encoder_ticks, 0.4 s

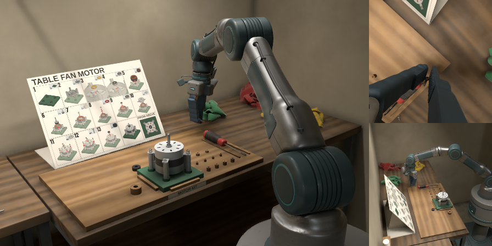R joints 18 50 60 7 71 132, 703 -196 69, 2 11 -99, 46 -88 -9, 8. Torso joints 52. Base. Camera -441 611 579, 78 -51 -35, -56 -83 -2
2258,2615,2733,2123,2855,3547,8,52,0,0,2048

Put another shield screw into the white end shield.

2239,2530,2835,2154,2855,3207,5,52,0,0,2048
